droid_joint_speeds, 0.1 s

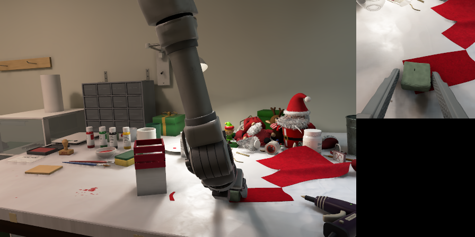R joints -34 65 -12 109 156 49 16, 544 296 17, 58 54 -61, 68 -73 0, 58. Torso joints 305. Camera 173 -181 302, 44 89 -16, 89 -45 -4

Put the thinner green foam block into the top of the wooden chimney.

[0.00, 0.01, 0.00, -0.02, 0.00, -0.01, 0.00, 0.28, -0.001]
